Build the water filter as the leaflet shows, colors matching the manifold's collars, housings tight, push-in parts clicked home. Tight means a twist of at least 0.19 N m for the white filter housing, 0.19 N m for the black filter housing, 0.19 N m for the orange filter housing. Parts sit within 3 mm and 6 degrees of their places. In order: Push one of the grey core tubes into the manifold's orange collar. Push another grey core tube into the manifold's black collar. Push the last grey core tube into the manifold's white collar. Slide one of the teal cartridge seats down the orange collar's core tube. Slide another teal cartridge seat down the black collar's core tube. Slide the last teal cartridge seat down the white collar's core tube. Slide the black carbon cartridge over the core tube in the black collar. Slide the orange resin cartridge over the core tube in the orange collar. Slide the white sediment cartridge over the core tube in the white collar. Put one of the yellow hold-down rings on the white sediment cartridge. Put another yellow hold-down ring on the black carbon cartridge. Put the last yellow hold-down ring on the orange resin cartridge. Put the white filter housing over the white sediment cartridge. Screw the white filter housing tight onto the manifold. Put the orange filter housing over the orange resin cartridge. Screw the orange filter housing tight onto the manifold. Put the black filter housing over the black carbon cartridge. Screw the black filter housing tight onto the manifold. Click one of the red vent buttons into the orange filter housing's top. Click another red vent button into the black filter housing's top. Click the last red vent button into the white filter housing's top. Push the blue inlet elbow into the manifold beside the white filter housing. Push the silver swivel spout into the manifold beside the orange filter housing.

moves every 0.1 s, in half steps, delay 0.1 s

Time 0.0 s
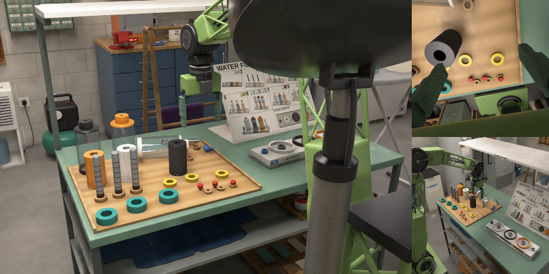C521 R496604546500600500590500544104e553498455

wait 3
R500502500e498490504
Re497484506
Re495480509
Re495480509
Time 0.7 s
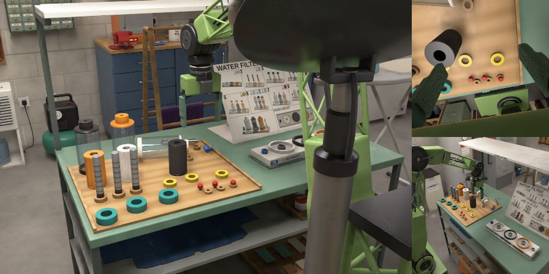C521 R495604546500600500590500544104e552496455

Re495476509
Re493472511
Re491468513
Re492466515
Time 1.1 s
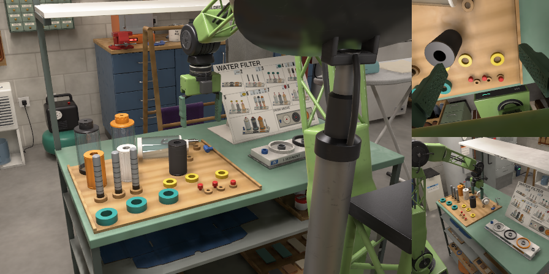C521 R495604546500600500590500544104e551491457

Re490464517
Re488462517
R500502500e488462519
Re488464519
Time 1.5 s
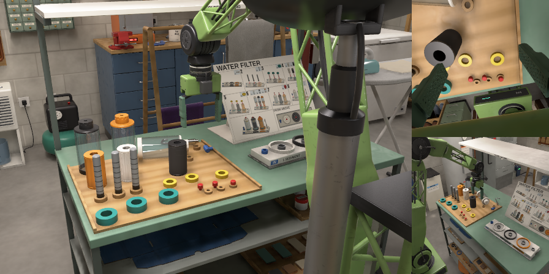C521 R495604546500600500590500544104e548482462

Re488464519
Re488464519
R500500500e488464519
Re488466519
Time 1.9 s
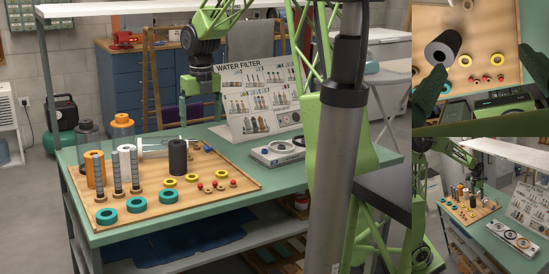C521 R496604546500600500590500544104e546476465

Re488466519
Re486466522
Re486466524
R500498500e486468522
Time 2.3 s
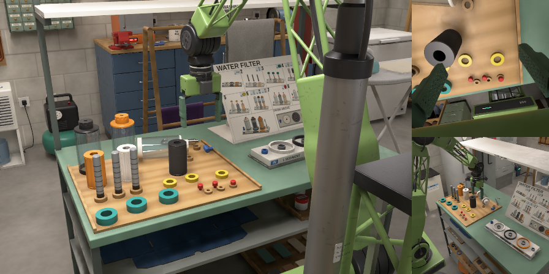C521 R495604546500600500590500544104e543468469

Re488472519
Re490478515
Re491484513
Re495486509
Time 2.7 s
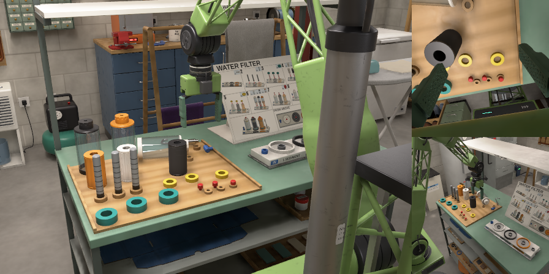C521 R495604546500600500590500544104e540462474

R500498500
Re496492504
hold
hold
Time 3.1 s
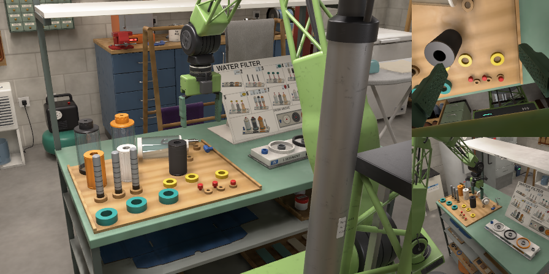C521 R495604546500600500590500544104e540460476

hold
hold
B499500500
B494500500
B487500499
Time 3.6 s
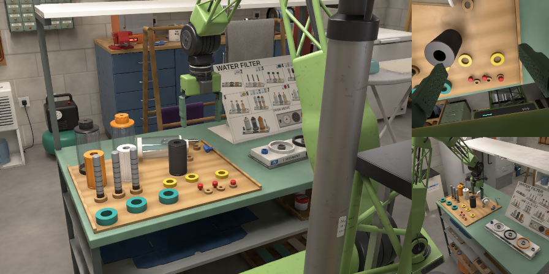C521 R496604545500600500590500544104e540460475

B478500498
B469500498
B461500498
B454500497
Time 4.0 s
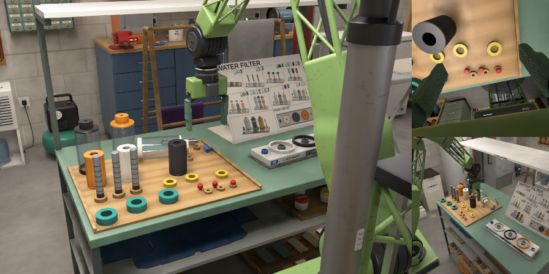C521 R502604534500600500590500543104e546460464

B448500496
B443500496
B439500496
B436499496
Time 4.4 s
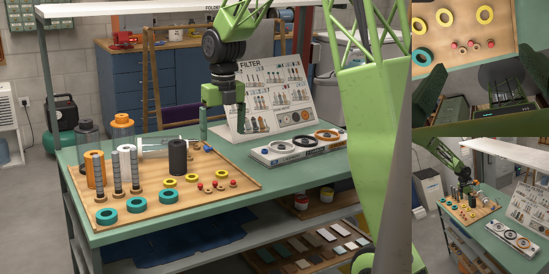C521 R512604517500600500591500542104e554460449

B434499496
B433499495
B433498495
B435498495
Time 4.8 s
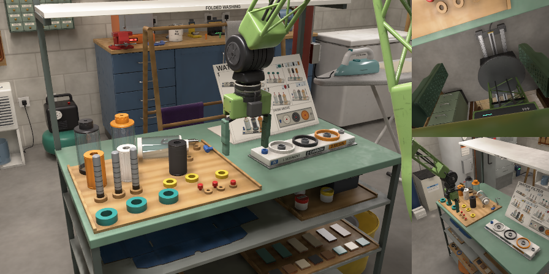C521 R526604492500600500591500541104e567460424

B437499496
B441499496
B446498497
B451498497
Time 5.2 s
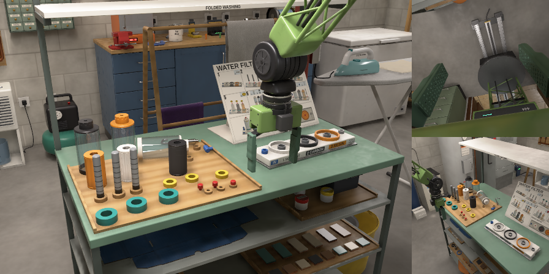C521 R541604467500600500592500540104e582460395

B457498497
B464498497
B473499498
B481499499
